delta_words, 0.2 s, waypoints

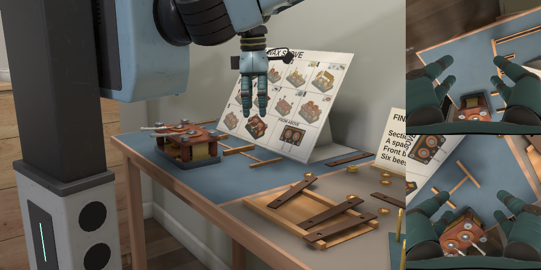R 119 210 982, 4 100 0, -18 1 -98, 70, tips 18 -43 131, 19 43 131, -19 43 131, -19 -43 131. L -134 228 1351, 0 100 0, 98 0 20, 59, tips 18 38 131, 19 -38 131, -19 -38 131, -19 38 131. Base. Camera 1179, -1 27 96, 100 3 0

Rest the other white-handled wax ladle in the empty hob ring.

R right 18 up 3 near 11 cw 19 tipleft 2 open 1t500500500i500500500m500501500r500500500 L right 0 tipaway 0t500500500i500500500m500500500r500500500 B500500500
